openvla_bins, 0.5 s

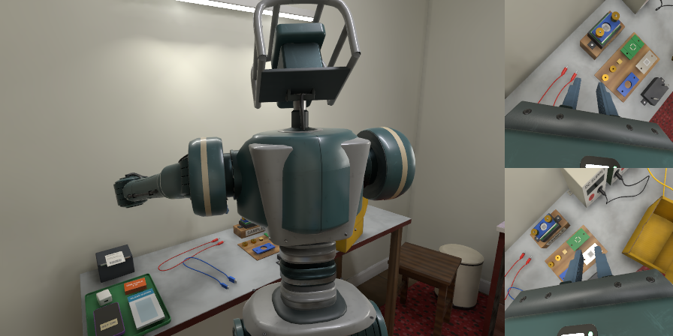R 158 112 1216, 3 74 67, 100 -6 3, 22. L -129 180 1200, 26 73 63, 90 6 -44, 30. Base. Camera 629, -4 -97 -23

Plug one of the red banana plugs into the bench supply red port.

128 128 128 128 128 128 51 92 194 188 129 175 140 77 128 128 128
